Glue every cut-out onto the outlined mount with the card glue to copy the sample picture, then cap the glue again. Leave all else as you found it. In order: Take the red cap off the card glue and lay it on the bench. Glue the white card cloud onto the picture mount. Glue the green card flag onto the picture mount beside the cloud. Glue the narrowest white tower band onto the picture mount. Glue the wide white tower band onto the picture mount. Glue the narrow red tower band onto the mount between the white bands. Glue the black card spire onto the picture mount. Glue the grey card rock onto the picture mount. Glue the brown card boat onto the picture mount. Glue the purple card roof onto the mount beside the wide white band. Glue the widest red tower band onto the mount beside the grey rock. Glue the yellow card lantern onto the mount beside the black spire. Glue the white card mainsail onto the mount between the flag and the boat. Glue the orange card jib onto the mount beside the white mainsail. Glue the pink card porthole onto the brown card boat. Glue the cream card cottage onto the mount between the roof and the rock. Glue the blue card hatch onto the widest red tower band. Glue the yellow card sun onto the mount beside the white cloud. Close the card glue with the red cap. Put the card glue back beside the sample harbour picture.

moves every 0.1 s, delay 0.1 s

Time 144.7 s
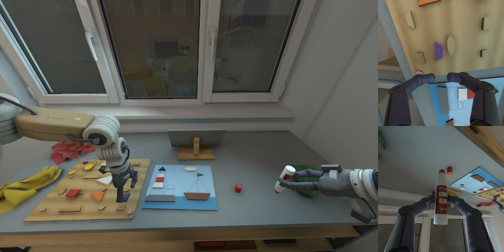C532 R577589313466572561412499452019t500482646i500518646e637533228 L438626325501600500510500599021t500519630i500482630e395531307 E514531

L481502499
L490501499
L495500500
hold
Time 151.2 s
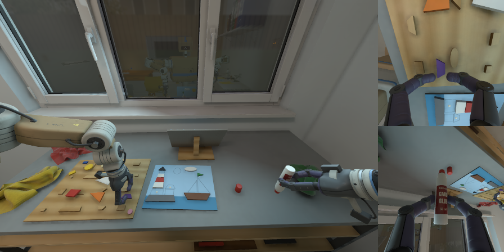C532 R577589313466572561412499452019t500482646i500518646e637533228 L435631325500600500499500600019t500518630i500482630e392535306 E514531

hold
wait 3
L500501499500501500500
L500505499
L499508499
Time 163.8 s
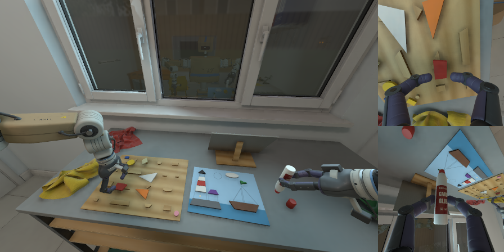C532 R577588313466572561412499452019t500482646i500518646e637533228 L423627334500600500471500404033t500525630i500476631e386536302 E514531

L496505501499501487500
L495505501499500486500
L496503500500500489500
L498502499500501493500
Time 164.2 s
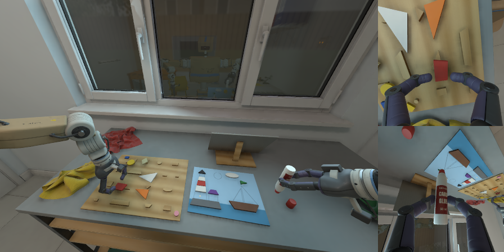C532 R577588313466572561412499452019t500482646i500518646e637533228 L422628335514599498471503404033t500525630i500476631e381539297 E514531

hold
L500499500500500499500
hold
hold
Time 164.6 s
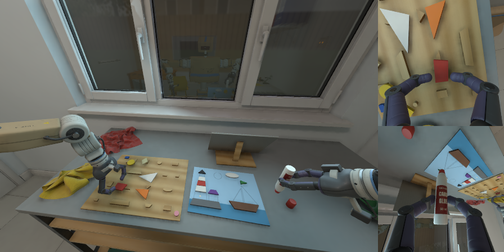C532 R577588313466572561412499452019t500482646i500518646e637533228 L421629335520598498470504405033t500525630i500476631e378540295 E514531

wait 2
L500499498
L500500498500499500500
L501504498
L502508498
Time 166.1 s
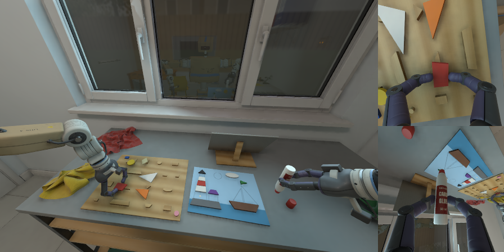C532 R577588313466572561412499452019t500482646i500518646e637533228 L422633335520598498471504404025t500520630i500479631e379542296 E514531

Lt500501499i500503499
Lt500499498i500505497
L500499499
Lt500496499i500505498
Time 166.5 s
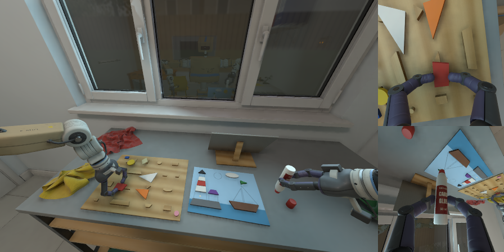C532 R577588313466572561412499452019t500482646i500518646e637533228 L422633335520598498471504404024t500521629i500481630e379542296 E514531

hold
hold
L498488499501504500500
L500478499502510500500
L514478498505523501500
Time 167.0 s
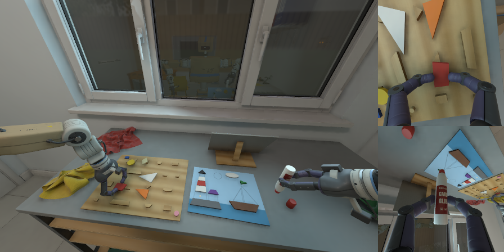C532 R577588313466572561412499452019t500482646i500518646e637533228 L422632335520598498469505405024t500521630i500480630e379541295 E514531

L531484496507534502500e517487515
L543489495508541503500e525487522
L549493494507544503500e532488526
L551497494507546502500e539492527
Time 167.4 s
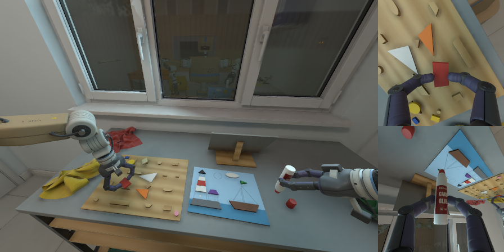C532 R577588313466572561412499452019t500482646i500518646e637533229 L433625334517599499431511428024t500521630i500480630e384536300 E514531

L550498494507545502500e542493525
L550498493506545502500e545492523
L550499493506545502500e547491520
L549498494505545502500
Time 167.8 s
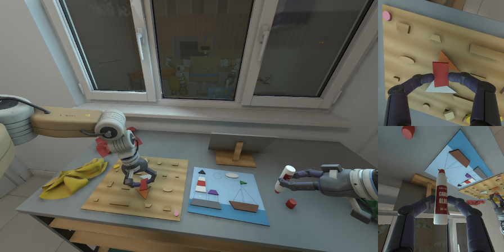C532 R577588313466572561412499452019t500482646i500518646e637533228 L454624331512599499401512488024t500521630i500480630e401532310 E514531

L549498494505545502500
L550499494504546502500
L549499494504545502500
L548498494504545502500
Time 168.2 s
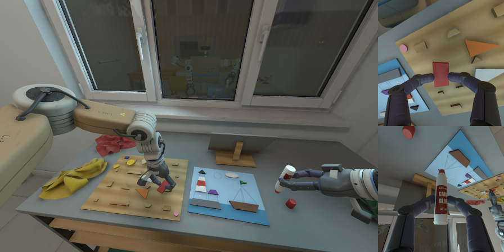C532 R577588313466572561412499452019t500482646i500518646e636533228 L475624329508600498416507553024t500521630i500480630e423530316 E514531

L548498494503544502500e556494495
L549500494502546502500e559496490
L548502494502546502500e559499485
L541504495502539501500e549502484
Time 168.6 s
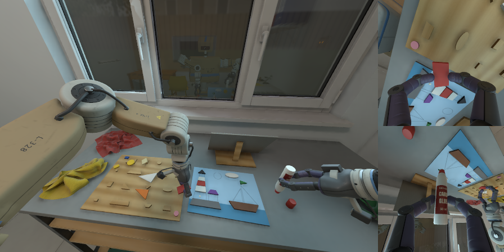C532 R577588313466572561412499452019t500482646i500518646e636533228 L496624327503600498467503594024t500521630i500480630e448528314 E514531

L534505495502533501500e542506484
L521508497501521500500e527512490
L508511498501509500500e511516498
L501509499
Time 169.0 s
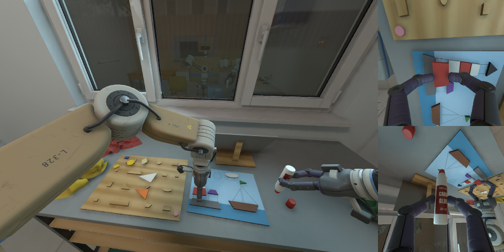C532 R577588313466572561412499452019t500482646i500518646e636533229 L510627325500600499514501599024t500521630i500480630e464530308 E514531

L499504499
L499501499
hold
hold
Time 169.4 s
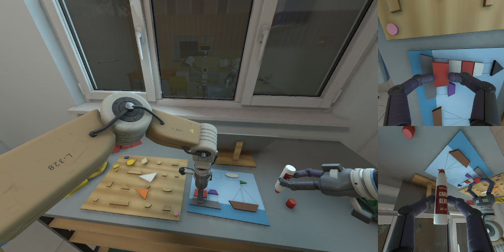C532 R577588313466572561412499452019t500482646i500518646e636533228 L511630325500600500515500599024t500521630i500480630e465532308 E514531

hold
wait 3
L497498499
hold
hold
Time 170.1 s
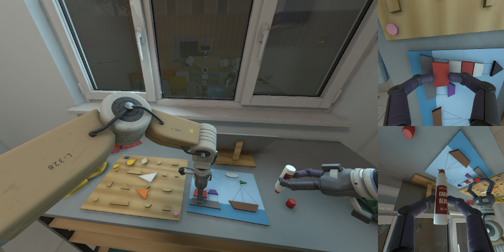C532 R577588313466572561412499452019t500482646i500518646e636533229 L511630325500600500515500599024t500521630i500480630e465532308 E514531

L498499499
hold
L499500499
L499502499500501500500
L499504499
L499505499
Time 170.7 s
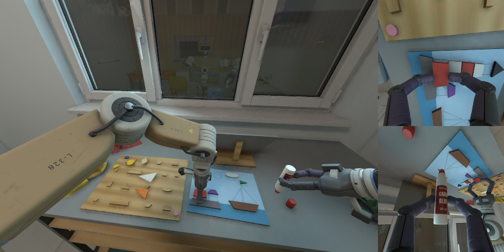C532 R577588313466572561412499452019t500482646i500518646e636533229 L511631325500600500516500599024t500521630i500480630e465533308 E514531

L499505499
L498504499
L498502499t500497498i500504499
Lt500499500i500501500
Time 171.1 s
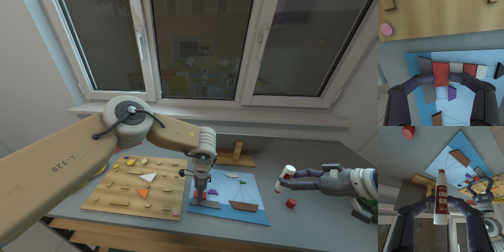C532 R577588313466572561412499452019t500482646i500518646e636533229 L511633325500600500516500599024t500521630i500480630e465535308 E514531

Lt500501500i500499500
Lt500504500i500497500
hold
hold
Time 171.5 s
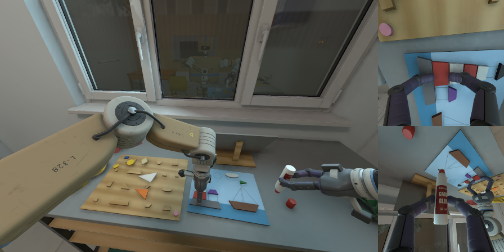C532 R577588313466572561412499452019t500482646i500518646e636533229 L511633325500600500516500599027t500523630i500479630e465535308 E514531

hold
Li500499500
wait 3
L498488499
L495477500i500499500
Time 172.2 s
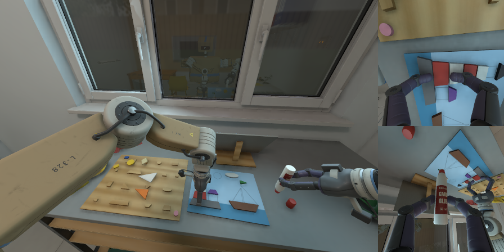C532 R577588313466572561412499452019t500482646i500518646e636533229 L511633325500600500516500599031t500525630i500477631e465535308 E514531

L478473501
L460476502
L449480503
R497499500 L447483503
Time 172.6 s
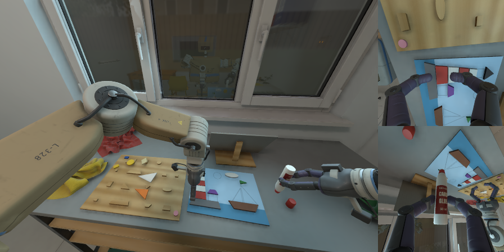C532 R577588313466572561412499452019t500482646i500518646e636533229 L502624326500600500516500599032t500525630i500476631e455527311 E514531

R494507502500497500500 L447484503e453483504
R489516505500494500500 L447484503e455482499
R482524509500491499500 L446484503
R477530512500489499500 L445485503
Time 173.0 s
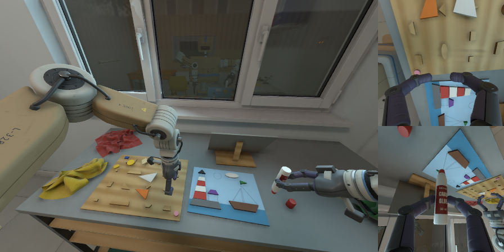C532 R575592314463572559414499448019t500482646i500518646e636535231 L481618328501600500516499599032t500525630i500476631e434519313 E514531

R478530512500489500500 L446485503e453495492
R480528510500490500500 L446484503e451500490
R485520507501493500500 L447484503
R490513505501495500500 L448485503
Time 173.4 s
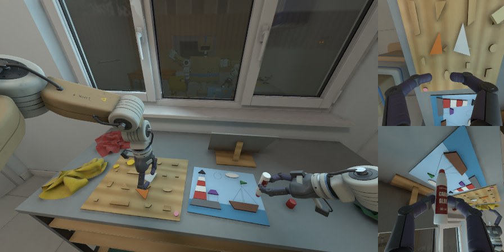C532 R566605319455572552424499435019t500482646i500518646e633540241 L458611329501600500516500599032t500525630i500476631e413516309 E514531

R495506502 L459488502
R497502500 L472491501
L486495500
R500500499
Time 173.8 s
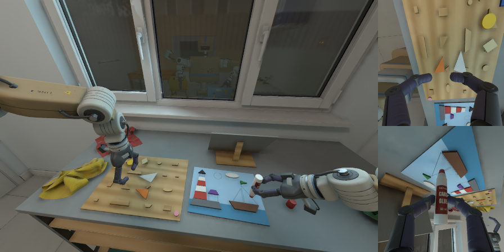C532 R563609321452572551427499432019t500482646i500518646e631543244 L441607331501600500516500599032t500525630i500476631e398516303 E514531

hold
R500499499500499500500
R500498499
hold
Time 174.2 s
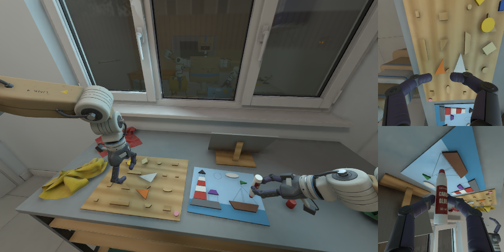C532 R563609321452572550427499432019t500482646i500518646e631543244 L439606331500600500516500599032t500525630i500476631e397516303 E514531

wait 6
R500500499 L500498499
R500502499501500500500
R500504498
R500504498 L500499499
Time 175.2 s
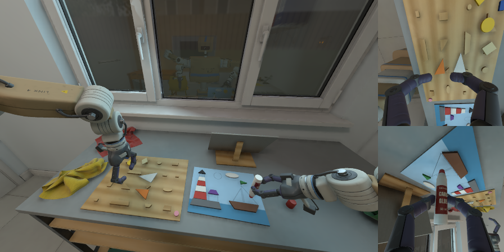C532 R563610321452572550427499431019t500482646i500518646e631543244 L439606331500600500516500599032t500525630i500476631e398516303 E514531

R500504499501501500500
R500504499
R499504499
R500503499
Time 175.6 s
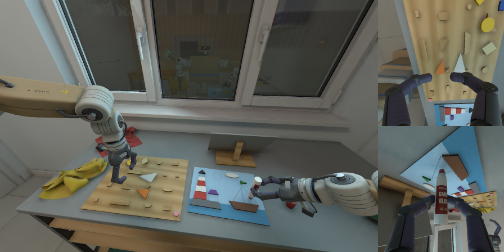C532 R563613320452571551427500432019t500482646i500518646e631545244 L439606331500600500516500599032t500525630i500476631e398516303 E514531

R500503499
R500502499
R499501499
R499501499
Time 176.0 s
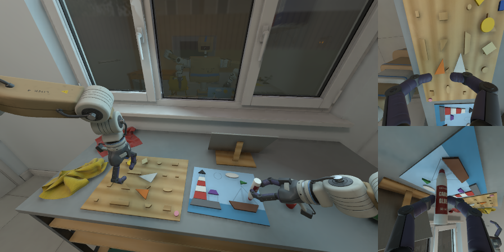C532 R563614321452571551427500432019t500482646i500518646e631546244 L439606331500600500516500599032t500525630i500476631e398516303 E514531

R500501499
R500501499
R500501499
R500498499
